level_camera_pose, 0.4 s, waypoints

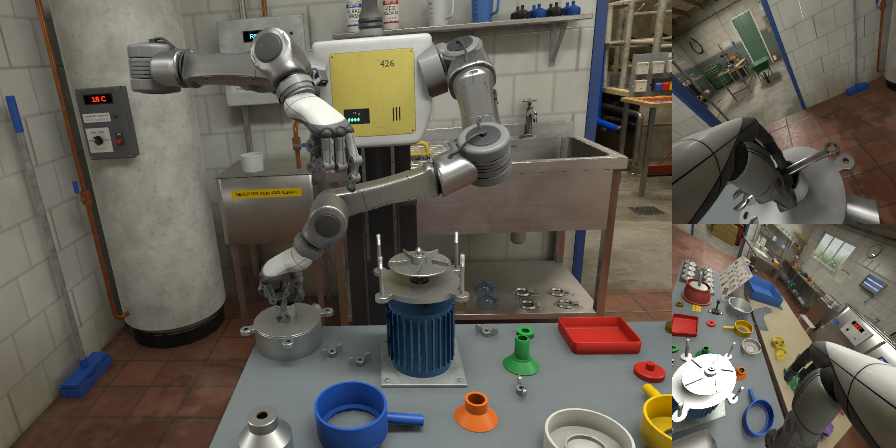R -17 200 807, 0 100 0, 63 -1 -77, 47, tips 11 6 133, 16 93 134, 7 47 80, -11 44 71. L -148 501 960, -1 98 17, 100 0 8, 1, tips 18 -38 122, 19 -64 123, 7 -48 72, -11 -44 64. Base. Camera 602, -2 32 95, 100 7 0
R496550452500600500563499423047t500500500i500500500m500500500r500500500 L463625490499598517600500508001t500500500i500500500m500500500r500500500 B500500500

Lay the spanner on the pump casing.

R496550452500600500563500423024t504517489i501484489 L463626490499598517600499508013t499509501i498491501m500501506r500501505
